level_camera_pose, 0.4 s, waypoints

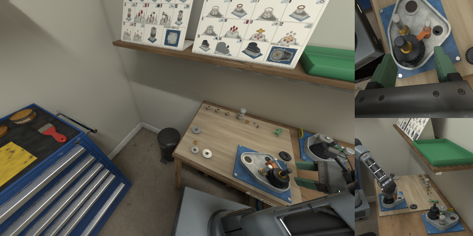R 475 477 163, -56 71 42, 60 0 80, 65. Base. Camera 1408, 0 72 69, 100 0 0
R619619291444571542560500580065 B500500500

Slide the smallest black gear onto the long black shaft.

R627625303430571495493500600065
